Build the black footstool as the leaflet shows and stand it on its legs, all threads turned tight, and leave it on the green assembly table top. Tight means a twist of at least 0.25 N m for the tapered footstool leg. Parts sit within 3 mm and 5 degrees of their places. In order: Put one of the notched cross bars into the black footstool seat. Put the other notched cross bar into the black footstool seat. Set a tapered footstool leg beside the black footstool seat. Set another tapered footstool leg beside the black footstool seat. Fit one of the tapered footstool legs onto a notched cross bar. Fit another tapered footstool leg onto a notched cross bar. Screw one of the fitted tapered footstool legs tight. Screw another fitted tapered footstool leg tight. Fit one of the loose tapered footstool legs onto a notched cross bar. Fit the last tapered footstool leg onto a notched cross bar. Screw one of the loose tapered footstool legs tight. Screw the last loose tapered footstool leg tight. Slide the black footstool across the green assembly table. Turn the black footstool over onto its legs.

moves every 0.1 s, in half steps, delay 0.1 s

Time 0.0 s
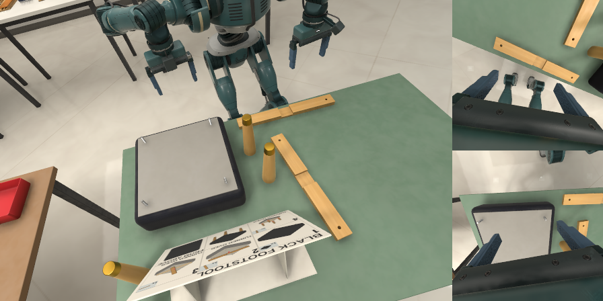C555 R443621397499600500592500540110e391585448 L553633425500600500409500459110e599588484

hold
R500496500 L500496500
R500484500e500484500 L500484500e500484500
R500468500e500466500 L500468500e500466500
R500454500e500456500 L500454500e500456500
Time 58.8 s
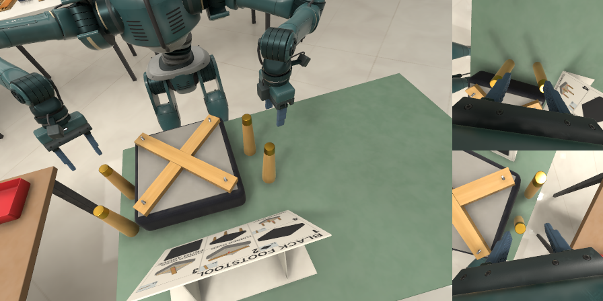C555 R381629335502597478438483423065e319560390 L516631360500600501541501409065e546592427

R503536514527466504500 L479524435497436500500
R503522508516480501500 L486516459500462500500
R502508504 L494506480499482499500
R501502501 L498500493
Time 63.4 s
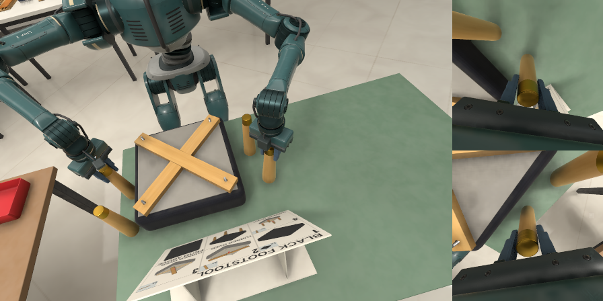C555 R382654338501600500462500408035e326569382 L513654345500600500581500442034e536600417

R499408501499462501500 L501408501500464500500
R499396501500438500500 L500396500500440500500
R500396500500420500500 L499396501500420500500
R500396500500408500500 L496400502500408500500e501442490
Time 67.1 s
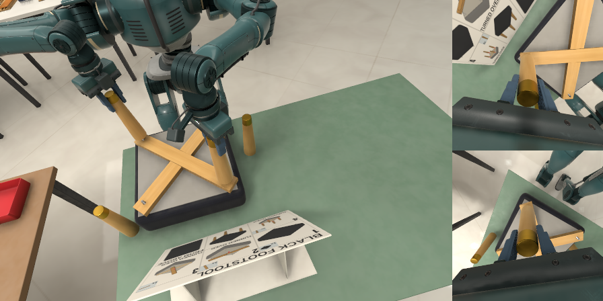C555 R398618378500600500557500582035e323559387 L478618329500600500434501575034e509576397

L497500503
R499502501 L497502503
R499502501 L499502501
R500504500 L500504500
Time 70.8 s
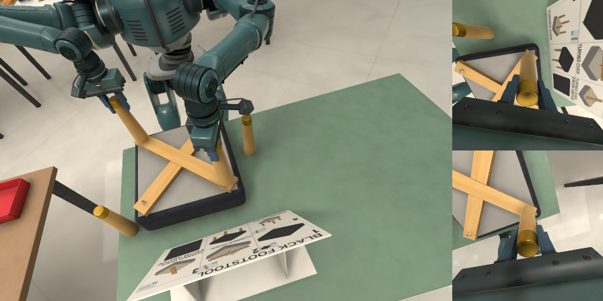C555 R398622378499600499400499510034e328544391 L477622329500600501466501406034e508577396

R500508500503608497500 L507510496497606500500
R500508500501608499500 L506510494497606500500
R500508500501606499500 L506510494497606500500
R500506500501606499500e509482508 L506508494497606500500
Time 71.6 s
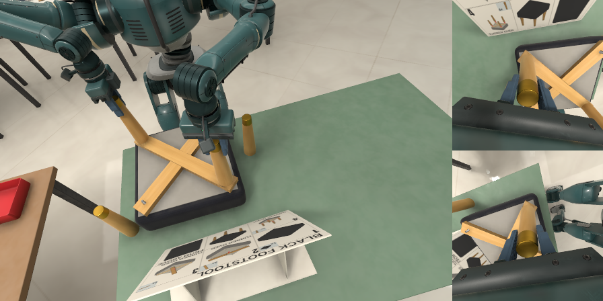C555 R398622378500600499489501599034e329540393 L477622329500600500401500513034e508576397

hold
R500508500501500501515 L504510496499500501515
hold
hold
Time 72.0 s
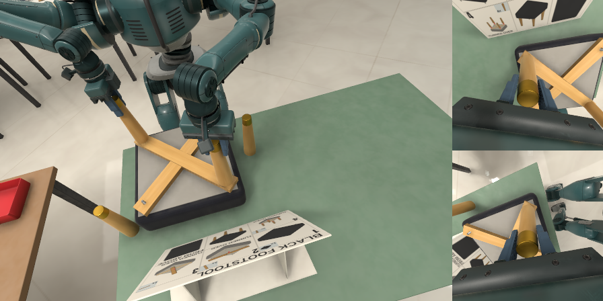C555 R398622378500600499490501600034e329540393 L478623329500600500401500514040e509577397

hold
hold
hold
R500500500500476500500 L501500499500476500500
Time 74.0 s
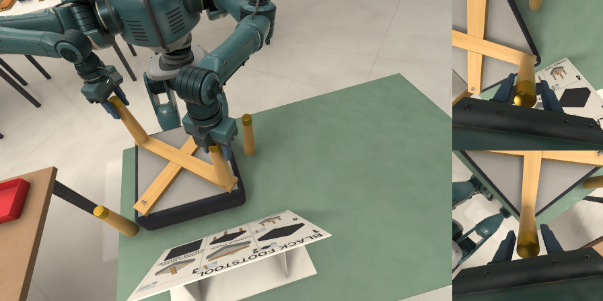C555 R398623378500600500487500401049e324554388 L478624329500600500593500464049e509577397

R500502500500390500500e497510497 L500500500501390501500
R500500500499390501500 L500500500501390501500
R500500500499390501500 L500500500500390500500
R500500500500392500500e496510499 L500500500501392499500
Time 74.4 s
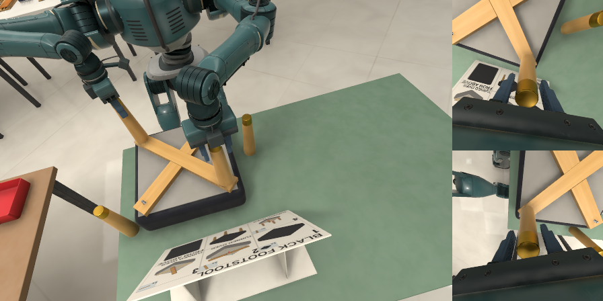C555 R398623378500600500565500424049e324557387 L478624329500600500589500545049e509578397

R500500500500392500500 L500500500503392500500
R500500500500392500500 L500500500500392500500
R500500500500392500500e500510497 L500500500500392500500
R500500500499390501500 L500500500500390500500
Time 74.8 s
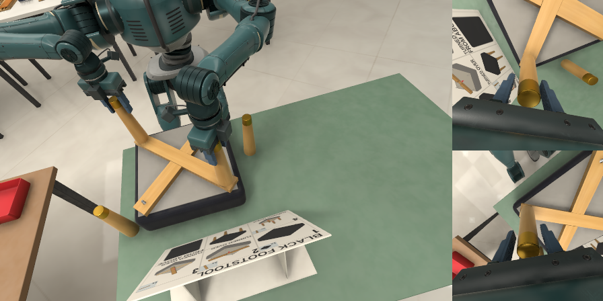C555 R398623378500600500600500506049e323560386 L478624329500600500518500598049e509578397

R500500500499390501500 L500500500501390501500
R500500500500390500500e499508499 L500500500501390501500
R499500499500390500500 L500500500501390499500
R500500500500416500500 L500500500501416499500
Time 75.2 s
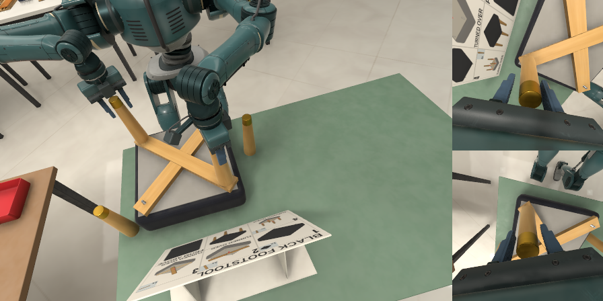C555 R398623378500600500571500571049e323562386 L478624329500600500448500586049e509578397

R500502500500460500500 L500500500500460500500
hold
R500500500
hold
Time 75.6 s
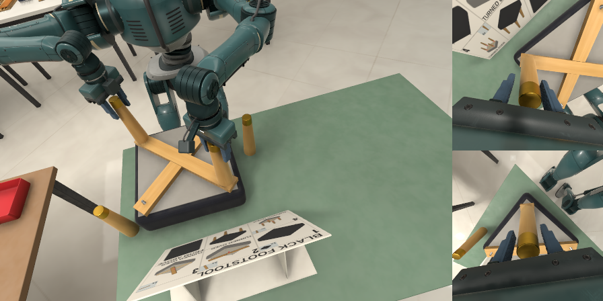C555 R398623378500600500539500592049e323563386 L478624329500600500420500560049e509578397

R500500500500500500460 L500500500500500500460
R500500500500500500460 L500500500500500500460
R500500500500500500460 L500500500500500500460
R500500500500500500460 L506500497500500500464
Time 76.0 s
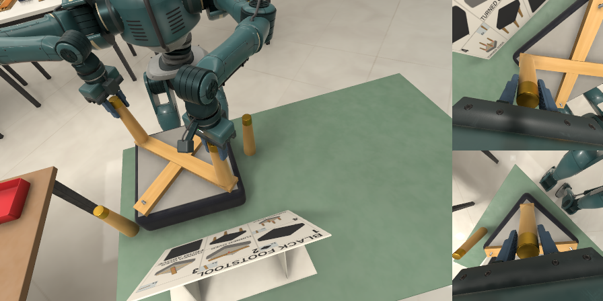C555 R398623378500600500539500592036e323563386 L477624329500600500420500560036e509578397

hold
hold
R501500499500526500500 L506500497500524500500
R501500499500568500500e500488503 L506500497500566500500
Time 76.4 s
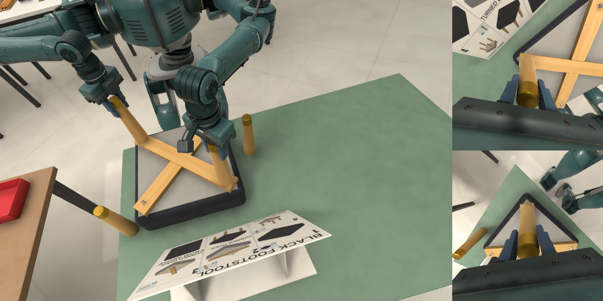C555 R398623378500600500541500591035e323563386 L477624329500600500422500562035e509578397

R501500499500596500500 L506500497499596499500
R501500499500606500500 L506500497497606500500
R501500499500608500500e500488503 L506500497497608500500
R501500499501606499500 L506500497499608499500
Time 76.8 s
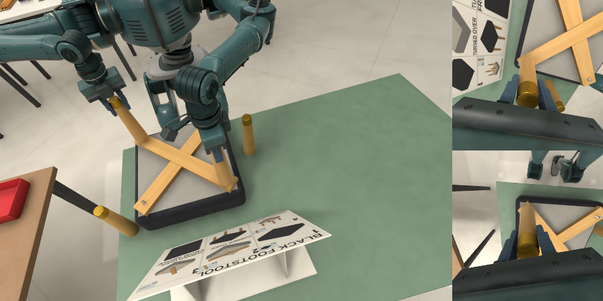C555 R398623378500600500591500542035e323561386 L477624329499600500480499598035e509578397

R500500497501606499500 L504500496499608499500
R500500497501608499500e502488504 L504500496497610500500
R499500499501608499500 L506500497497608500500
R499500499500608500500 L506500497496608499500
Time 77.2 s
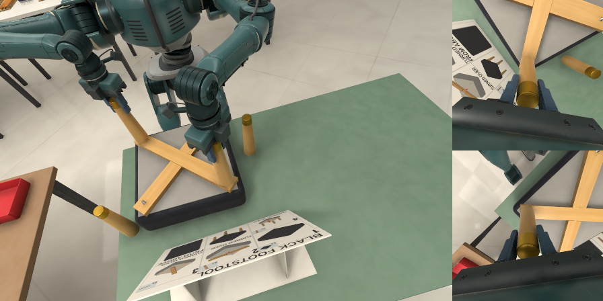C555 R398623378500600500593500464035e324559386 L477624329500600501558499582035e508578396

R499500499500608500500e500486506 L504500496496608502500
R499500499500608500500 L504500496496608502500
R499500499500608500500 L504500496496608502500
R497500500500608500500e500486506 L504500496497608500500
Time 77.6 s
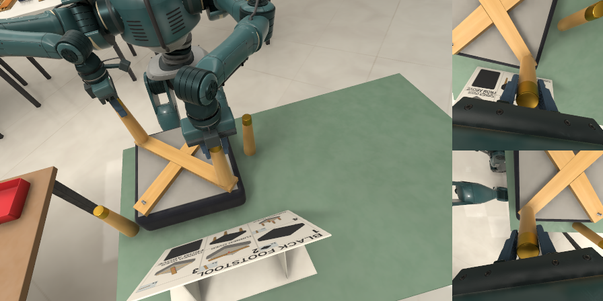C555 R398623378500600500537500407035e324556387 L477624329500600501599500515035e508578396

R497500500500608500500 L504498496499608501500
R497500500500608500500 L504498496499608501500
R496498502501608501500e503484506 L504498496499610501500
R497498503503606500500 L504498496499608501500
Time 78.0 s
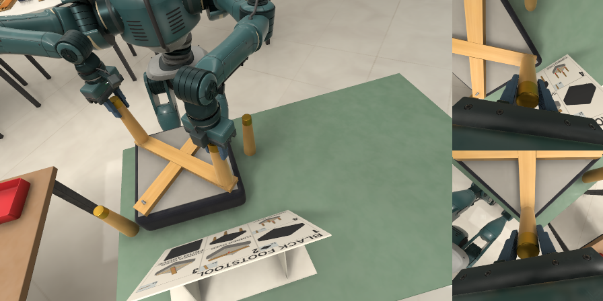C555 R398623378501600499458500409035e325554388 L477624329501600501579500438035e508577396

R497498503503606500500 L504498496499608501500
R497498503503608500500e506482506 L504498496499610501500
R499498504504608498500 L504498496499608501500
R499498504504608498500 L504498496499608501500
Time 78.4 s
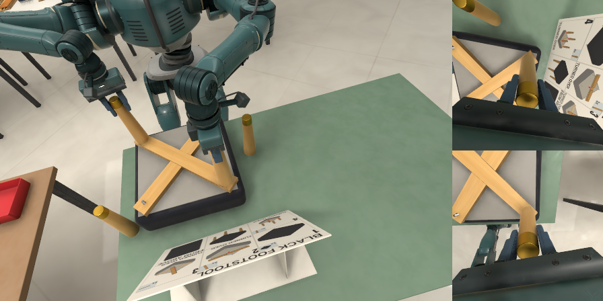C555 R398623378500600499405499467035e326550389 L477624329500600501509501400035e508577397

R499498504503608497500e506482508 L504498496497608500500
R500498503503608497500 L504498496497608500500
R502498504503608497500 L504498496497608500500
R502498504501608499500e506480508 L504498496497610500500
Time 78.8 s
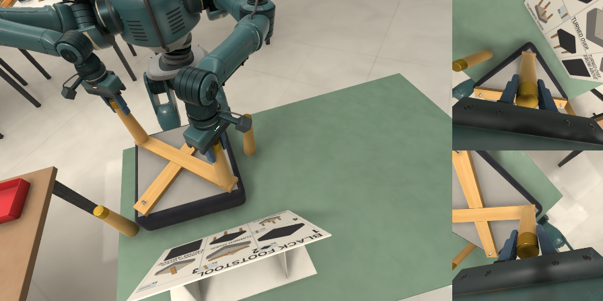C555 R398623378499600500411500546035e327546390 L477624329500600501434501425035e508577396

R502498504501608499500 L504498496496610502500
R503498503501608499500 L504498496496610502500
R503498503501582499500e506482508 L504498496496584502500
R503498503501540499500 L504498496499540501500
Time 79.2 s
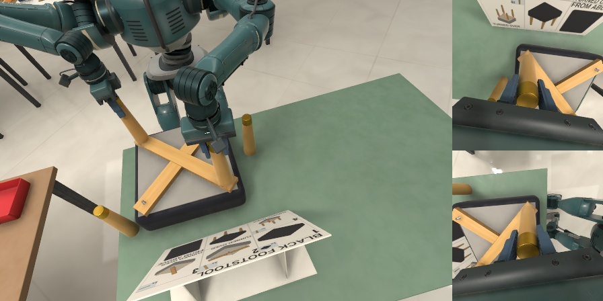C555 R397624378499600500471500596035e329542392 L477624329501600501400501494035e508577397

hold
L506498497499502501500
hold
hold
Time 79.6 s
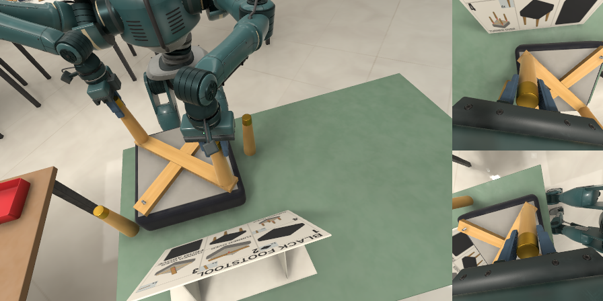C555 R398624378499600500481500598035e329541392 L477624329501600501400501504035e508577397

R503498503501500499514 L504498496499500501514
hold
hold
R500500500500498500500 L499500501
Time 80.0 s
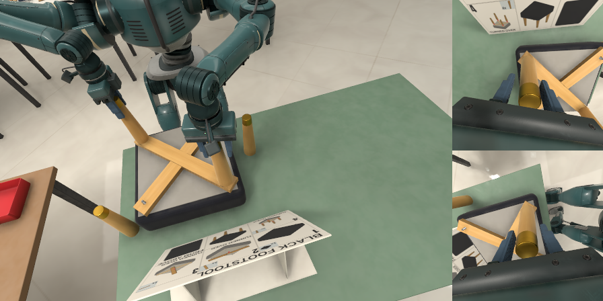C555 R398623378500600500481500598049e329541392 L478624328500600500400500504049e508577397

R499500499500474500500 L499500501500476500500
R500500500500432500500 L500500500500432500500
R500500500500404500500 L500500500500404500500
R500500500499396501500e493516493 L500500500500396500500
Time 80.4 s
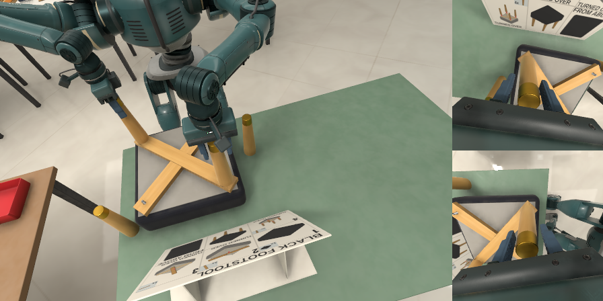C555 R398623378500600500441500581049e328544391 L478624329500600500407500462049e509577397

R500500500497394500500 L500500500500392500500
R500500500499392499500 L500500500500392500500
R499500499500394500500e494516494 L500500500501394501500
R499500499499394501500 L500500500501394501500
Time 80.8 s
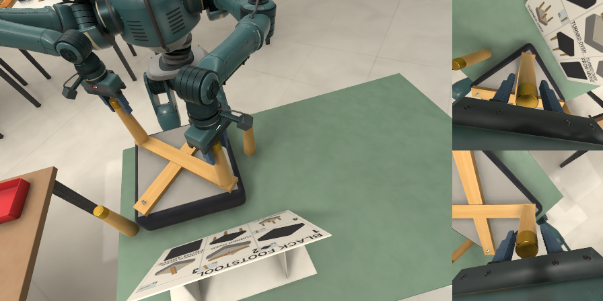C555 R398623378500600500403500523049e326547390 L478624329500600500454500411049e509577397

R500500500499394501500 L500500500500394500500
R500500500500394500500e496514496 L500500500501394499500
R500500500500394500500 L500500500500394500500
R500500500499394501500 L500500500500394500500
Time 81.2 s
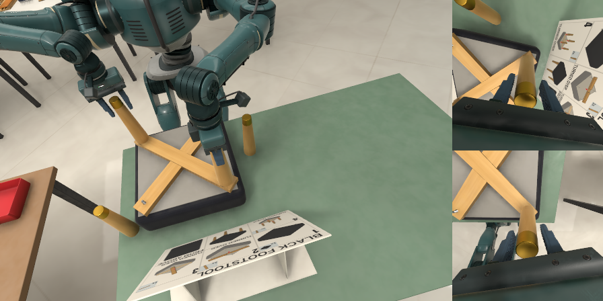C555 R398623378500600500416500446049e325550389 L478624329500600500533500405049e509577397

R500500500499392501500e496512496 L500500500501392501500
R500500500500392500500 L500500500501392501500
R500500500500394500500 L500500500500394500500
R500500500500394500500e497512497 L500500500501394499500
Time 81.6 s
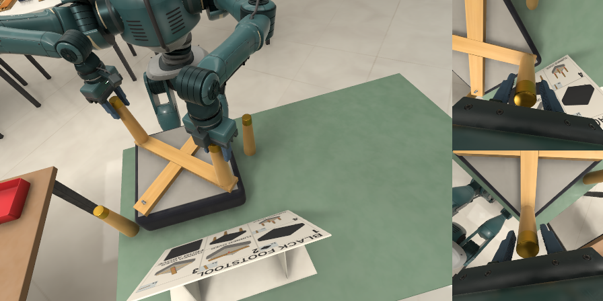C555 R398623378500600500491500400049e324555388 L478624329500600500595500468049e509577397

R500502500500394500500 L500500500501394499500
R500500500500392500500 L500500500500392500500
R500500500500394500500e497508497 L500500500500394500500
R500500500497394500500 L500500500501394501500
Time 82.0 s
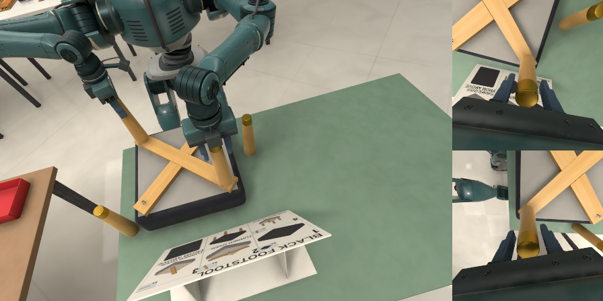C555 R398623378500600500558500419049e324557387 L478624329500600500593500537049e509577397

R500500500497394500500 L500500500501394501500
R500500500500394500500e499510499 L500500500501394499500e500508500
R500500500501392501500 L500500500501392499500
R500500500499392501500 L500500500500392500500
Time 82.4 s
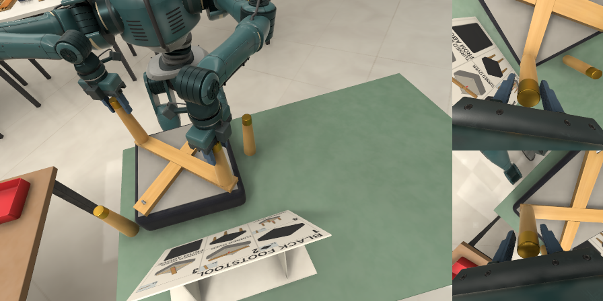C555 R398623378500600500599500485049e323559387 L478624329500600500538500593049e509578397

R500500500499394501500e497508497 L500500500500394500500
R500500500500394500500 L500500500501394501500
R500500500500394500500 L500500500501394501500
R500500500499392501500e500506497 L500500500501392499500
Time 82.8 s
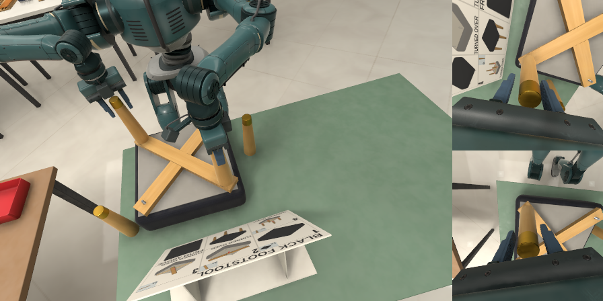C555 R398623378500600500573500569049e323562386 L478624329500600500450500587049e509579397

R500500500499416501500 L500500500501416499500
R500500500500460500500 L500500500500460500500
hold
hold
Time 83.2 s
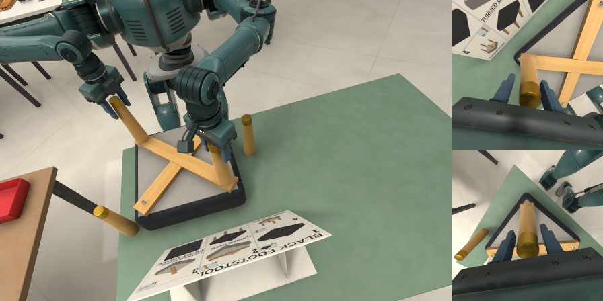C555 R398623378500600500541500591049e323563386 L478624329500600500421500562049e508579396

R500500500500502500460 L500500500500500500460
R500500500500500500460 L500500500500500500460
R500500500500500500460 L500500500500500500460
R500500500500500500462 L506498497500500500465
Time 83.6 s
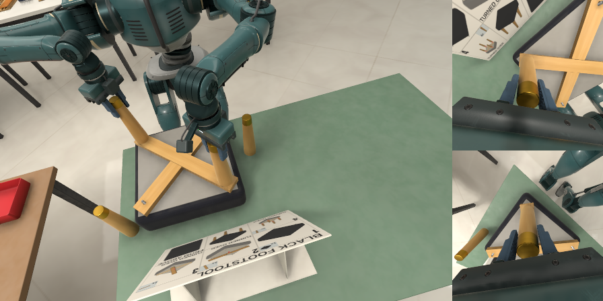C555 R398623378500600500542500591035e323563386 L477624329500600500422500562035e508579396

hold
hold
R500500500500508500500 L506500497499508499500
R500500500500544500500 L506500497497544500500
R501500499500584500500e501490501 L506500497497584500500
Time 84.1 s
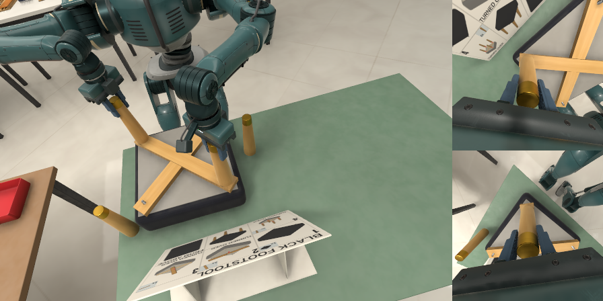C555 R398623378500600500548500588034e323563386 L477624329500600500426500568035e509579397

R501500499500602500500 L506500497499602499500
R501500499500606500500e500488503 L506498497499606499500
R500500497501608499500 L506498497499608499500
R500500497501606499500e499490504 L506498497497608500500
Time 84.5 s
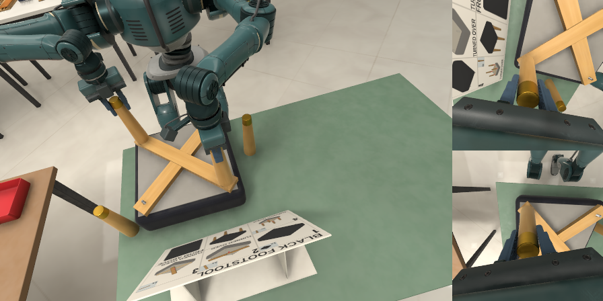C555 R398623378500600500592500540034e323561386 L477624329499600501483499599035e508578397

R499500499501608499500 L506498497497608500500
R499500499501608499500e500488506 L506498497496606499500
R499500499500606500500 L506498497496606499500
R499500499500606500500 L504498496497608500500
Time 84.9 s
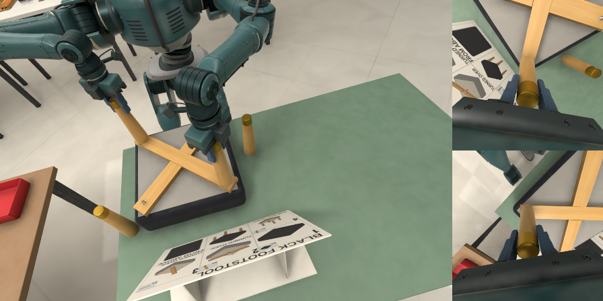C555 R398623378500600500592500462034e324558387 L477624329500600501559499581035e508578396

R497500497500606500500e500488506 L504498496497608500500
R497500497500608500500 L504498496496608502500
R497500500500608500500 L504498496496608502500
R497500500500608500500e500484506 L504498496499608501500
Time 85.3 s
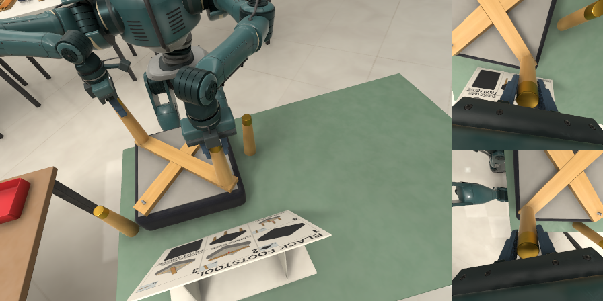C555 R398623378500600500537500407034e324556387 L477624329500600501599500514035e508578396

R497500500500606500500 L504498496499608501500
R496500502501606501500 L504498496497608503500
R496500502501606501500e504486504 L504498496497606503500
R497500503503608500500 L504498496499608501500
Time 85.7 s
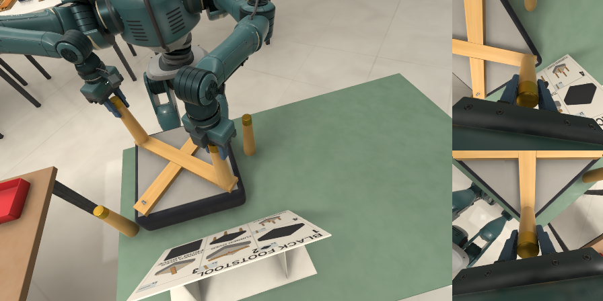C555 R398623378500600499458500409034e325553388 L477624329500600501578500438035e508577397

R497500503503606500500e503484506 L504498496497608500500
R497500503503606500500 L504498496497606500500
R497500503504608498500 L504498496497608500500
R499500504503606497500e503482508 L504498496497608500500
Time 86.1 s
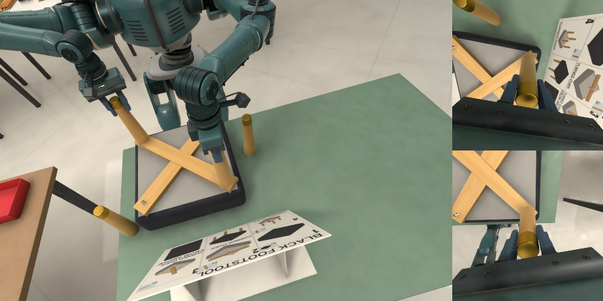C555 R398623378499600499403499477034e326549389 L477624329500600501500501400035e508577397

R499500504501606499500 L504498496497608500500
R500500503501606499500 L504498496497608500500
R500500503503606497500 L504498496496606502500
R502500504503606497500e504480510 L504498496496608502500
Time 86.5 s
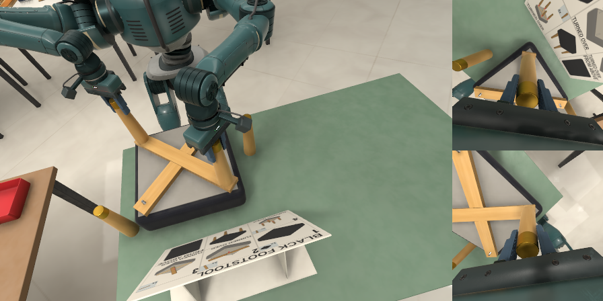C555 R398623378499600499411500545034e327546390 L477624329500600502435501424035e508577396

R502500504501608499500 L504498496496608502500
R503500503501600499500 L504498496496600502500
R503500503501562499500 L504498496497564500500
R503498503501522499500
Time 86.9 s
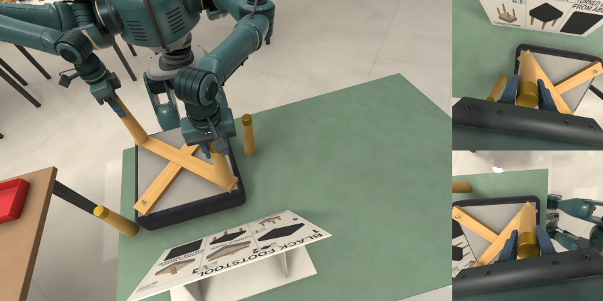C555 R398623378499600500469500595034e329542392 L477624329500600501400501492035e508577397

L506498497499504501500
hold
R503498503501500499515 L506498497499500501514
hold
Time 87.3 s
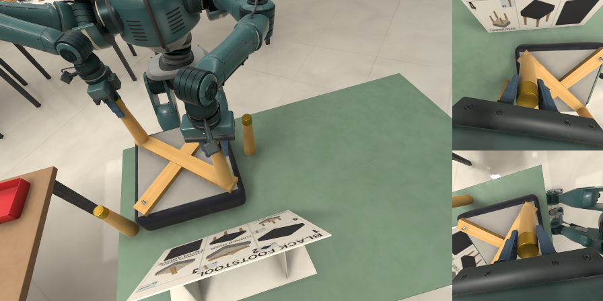C555 R398623378499600500479500598034e329542392 L477624329500600501400500502035e508577397

hold
hold
R499502499500492500500 L497500500500494500500
R500500500500454500500 L499500501500456500500
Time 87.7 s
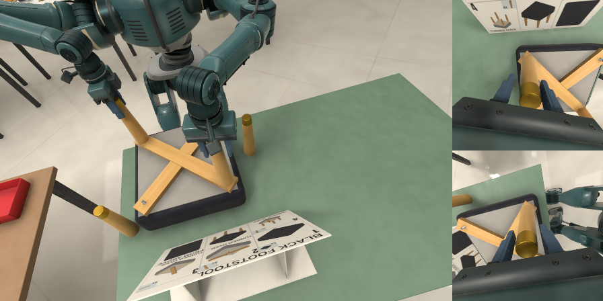C555 R398623378500600500479500598049e329542392 L478624329500600500400500502049e509577397

R500500500500416500500e494512494 L500500500500416500500
R500500500499398501500 L500500500500398500500
R500500500497394500500 L500500500500396500500
R500502500500396500500 L500500500500396500500
